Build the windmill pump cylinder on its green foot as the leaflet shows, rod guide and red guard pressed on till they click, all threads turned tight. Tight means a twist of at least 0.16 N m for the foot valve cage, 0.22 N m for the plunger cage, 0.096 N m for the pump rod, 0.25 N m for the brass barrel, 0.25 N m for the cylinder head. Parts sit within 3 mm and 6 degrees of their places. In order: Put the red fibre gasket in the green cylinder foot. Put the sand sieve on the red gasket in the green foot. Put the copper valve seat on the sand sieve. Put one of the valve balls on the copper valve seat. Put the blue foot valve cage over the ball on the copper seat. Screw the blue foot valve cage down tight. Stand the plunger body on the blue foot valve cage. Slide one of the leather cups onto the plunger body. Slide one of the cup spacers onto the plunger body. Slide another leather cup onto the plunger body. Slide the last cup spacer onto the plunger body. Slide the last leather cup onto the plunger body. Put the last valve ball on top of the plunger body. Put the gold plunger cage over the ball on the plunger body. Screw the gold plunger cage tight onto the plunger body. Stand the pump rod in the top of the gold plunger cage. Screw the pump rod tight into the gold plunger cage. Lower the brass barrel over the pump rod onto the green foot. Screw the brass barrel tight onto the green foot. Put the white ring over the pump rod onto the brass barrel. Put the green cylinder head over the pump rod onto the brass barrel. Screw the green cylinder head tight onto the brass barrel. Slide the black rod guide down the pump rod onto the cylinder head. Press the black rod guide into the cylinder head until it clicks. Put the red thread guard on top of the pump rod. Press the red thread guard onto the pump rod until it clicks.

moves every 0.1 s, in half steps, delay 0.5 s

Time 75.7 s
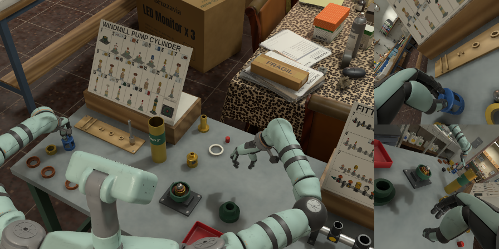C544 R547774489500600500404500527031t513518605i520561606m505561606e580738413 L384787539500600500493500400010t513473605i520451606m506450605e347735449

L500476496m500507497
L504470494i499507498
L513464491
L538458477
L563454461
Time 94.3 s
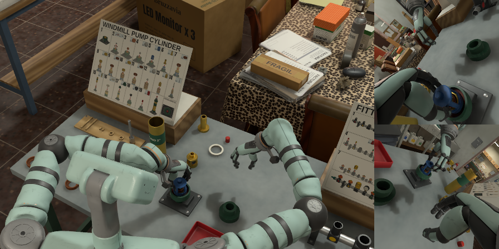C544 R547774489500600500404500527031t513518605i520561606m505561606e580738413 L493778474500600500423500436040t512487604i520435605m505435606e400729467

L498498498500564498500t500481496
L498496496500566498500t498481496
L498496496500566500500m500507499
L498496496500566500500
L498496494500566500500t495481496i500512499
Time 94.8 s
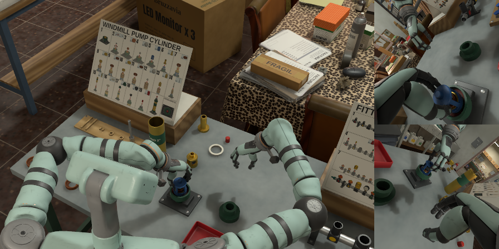C544 R547774489500600500404500527031t513518605i520561606m505561606e580738413 L492778474499600500412499452038t514485604i520434605m505436605e398731467

L498496494500552498500
L498498496500526498500
Lt493481495i500512498
hold
hold
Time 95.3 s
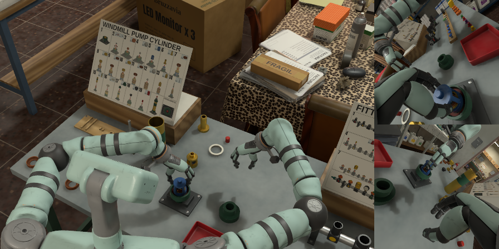C544 R547775489500600500404500527031t513518605i520561606m505561606e580738413 L493778475500600500401500512038t517485605i519433605m504436605e398739467

Lt498490498i500506499m501503499
Lt501500500i500499500m500500501
Lt501501500m500499500
Lt501501500i500498500m500498500
Lt500502500i500498500m500498499
Lt500502500i500497500m500497500
Lt500506500i500496500m500495500
Lt499504500i500498500m501496500
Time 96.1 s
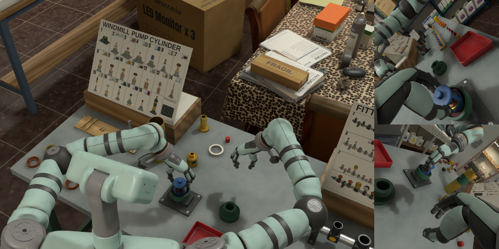C544 R547775489500600500404500527031t513518605i520561606m505561606e580738413 L493778474501600500404501529039t514486604i520433605m504436605e400742467

Lm501498500
Li500501500
Lt499500500m501500500
hold
hold
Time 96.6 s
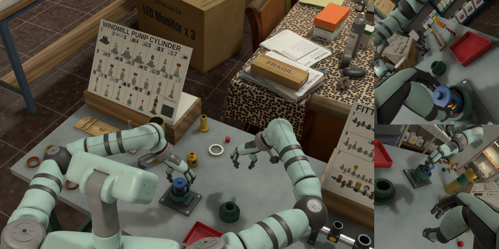C544 R547775489500600500404500527031t513518605i520561606m505561606e580738413 L493778474500600500404500529049t514491605i520429606m504430605e401742467

hold
L496496498
L494498498
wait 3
L498496498502458502500
L498496498502414502500
L498494496500400498500
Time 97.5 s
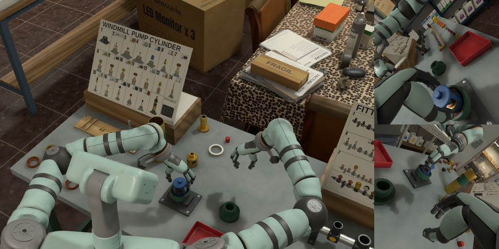C544 R547775489500600500404500527031t513518605i520561606m505561606e580738413 L492778474500600500404500529050t513492605i520429606m506429605e400742467

L498494496500406498500
L498494498500442498500
hold
hold
hold
Lt500497500i500502500m500503500
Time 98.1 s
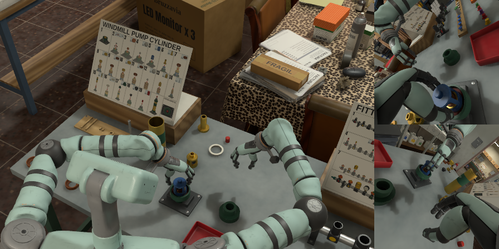C544 R547774489500600500404500527031t513518605i520561606m505561606e580738413 L492778474499600500403499478050t513492605i520429606m506429605e396734467

Lt500492500i500508500m500508500
Lt500499500i500502500m500503500
Lt500494499i500502499m500502499
L498498498t500489498i500505499m500504498
Lt501481497i500509499m500508498
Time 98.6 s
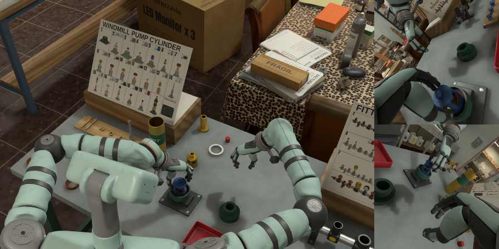C544 R547775489500600500404500527031t513518605i520561606m505561606e580738413 L492777474500600500411500454050t513492605i520429606m506429605e397729467

L498496498500504500500t501483497
L498496498500528500500t501482497i499511499m500509499
L498498498500554500500t501482496
L498498498500566500500m500509498
L498498496500568500500t496482496
L499498492500570500500
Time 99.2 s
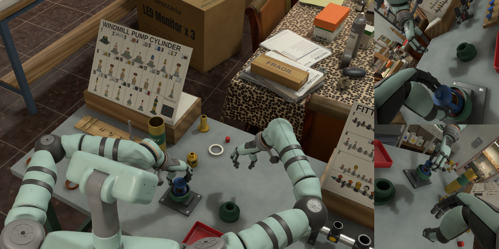C544 R547774489500600500404500527031t513518605i520561606m505561606e580738413 L492778474500600500411500454039t513486604i520433605m506435604e397729467

L499496492500564500500
L496496494500540498500t494482496i500512498
L496498496500516498500t491482496i500511498
hold
L496496500
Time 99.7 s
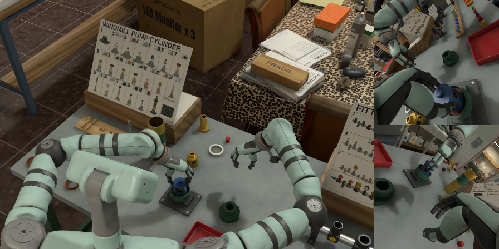C544 R547775489500600500404500527031t513518605i520561606m505561606e580738413 L492778475499600500400499492037t517485604i519433605m504436605e397736467

Lt495487497i500507499m501507498
Lt498495500i500503500m500503500
Lt502501500i499500500m500499500
Lt502501500i499499500
Lt501502500i499499500m500498500
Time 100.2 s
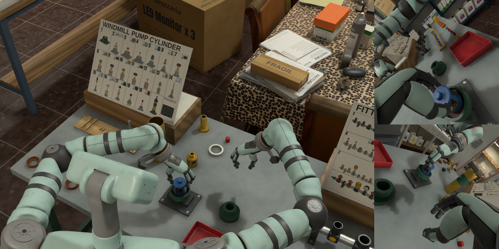C544 R547774488500600500404500527031t513518605i520561606m505561606e580738413 L493777474501600500404501529038t518485604i520435605m504436605e400740467

Lt500502500i500499500m500498500
Lt499505500i500496500m500496500
Lt497505500m501496500
Lt496503500m501498500
Li500501500m501499500
Lt497500500
hold
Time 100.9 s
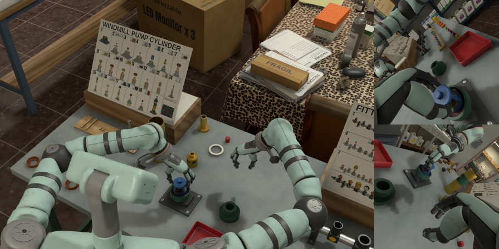C544 R547775489500600500404500527031t513518605i520561606m505561606e580738413 L493777474500600500404500530043t518488605i520431606m504433605e400740467

Lt499500500
hold
hold
L498488498
L498478498
L498468498
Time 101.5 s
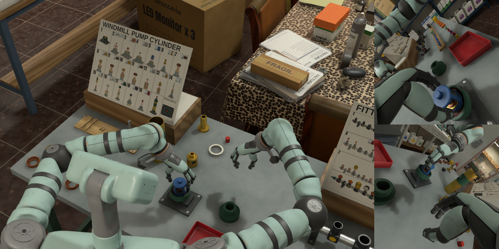C544 R547775489500600500404500527031t513518605i520561606m505561606e580738413 L493777474500600500404500530050t513492605i520429606m505429605e400740467

L498464498
L496474498
hold
hold
hold
R498494498 L498496498
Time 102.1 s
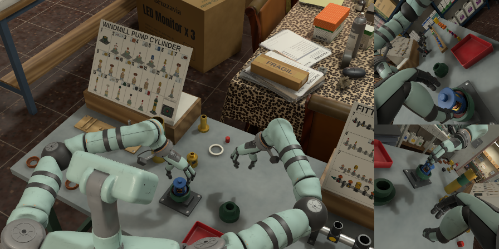C544 R547774489500600500404500527031t513518605i520561606m505561606e580738413 L493773474500600500405500530050t513492605i520430606m505429605e400738467

R498492496e500506506 L498494498e506506504
Re502512506 Le505510508
Re503518508 L498496498e503514512
R496494500e503520510 L498494498e505516514
Re503524510 Le505520516
Re505526510 Le505520516
Re503528510 Le505520516
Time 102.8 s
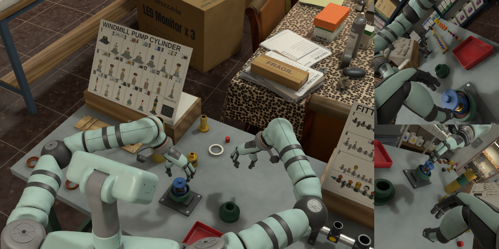C544 R547774488500600500404500527031t513518605i520561606m505561606e581738413 L493770474500600500404500530050t513492605i520430606m505429605e400736467

R498494498e503526512 L498496496e507518517
R498496498e501524512 Le505518512
R498498498e501520510 L496498498e505516510
R498498496e499514510 L498496498e506510506
hold
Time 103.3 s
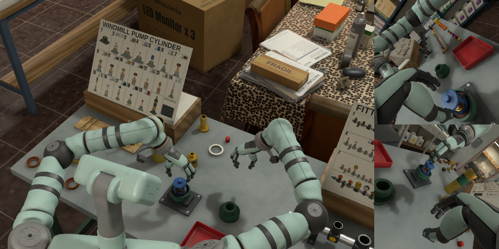C544 R547774489500600500404500527031t513518605i520561606m505561606e582744414 L493771474500600500404500530050t513492605i520430606m505429605e400741471

R498496498
hold
hold
hold
R486496527496518502500t500498500i500502500m500502500 L492492499500498502500
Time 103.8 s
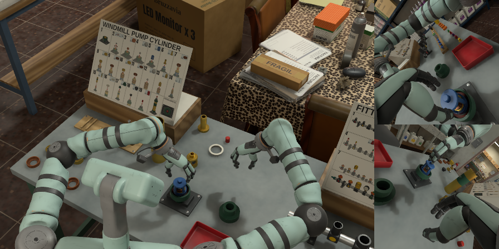C544 R547774489500600500404500527031t513518605i520561606m505561606e583749416 L493771474500600500404500530050t513492605i520430606m505429605e401745475

R473494558494536504500t500497500i500503500m500503500 L480484498500494502500
R461492583492552503500 L450480504500490500500
R454492603489566507500 L415480507500484498500
R449490612489572509500 L389488509500480500500
R449492612491572509500 L377498508500478502500
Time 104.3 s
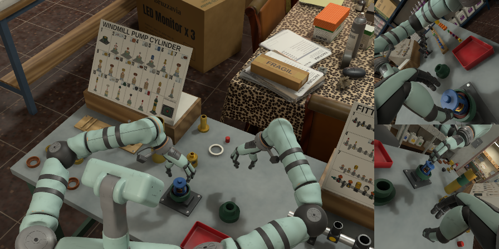C544 R547774488500600500404500527031t513518605i520561606m505561606e583749416 L493771474500600500404500530050t513492605i520430606m505429605e401744475

R451494610495572512500 L373504508498476500500
R451494610497574512500 L375512510498476502500
R451496610499574512500 L389520509500478502500
R451498610501572514500 L405524507498480502500
R453504607503570514500 L438524503498488502500
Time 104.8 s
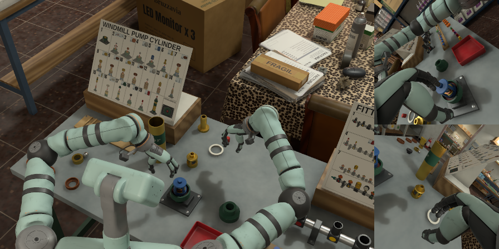C544 R537773513492599491430501571036t513515605i520564606m505564606e574750433 L476767476500600501402500518050t513492605i520430606m505429605e383742473

R456508599503566512500 L470520502500494502500
R468512572505552508500 L490510499500496502500
R481514541506534504500
R493514517506518500500
R496512502504508500500
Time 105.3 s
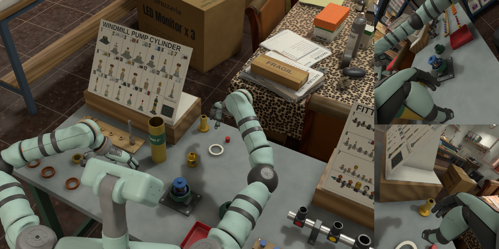C544 R524773544474596496490502600037t513515605i520564606m505564606e552747452 L444771479500600500400500496050t513492605i520430606m505429605e353744460

R500506494502504500500
R500500494
hold
R499498492
hold
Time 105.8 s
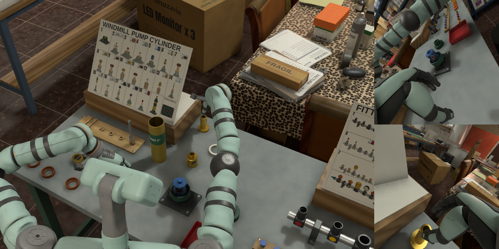C544 R516777562467594510530501595037t513515605i520564606m505564606e528746462 L440774479500600500400500493050t513492605i520430606m505429605e349745458

hold
L500498498
hold
hold
L502498498
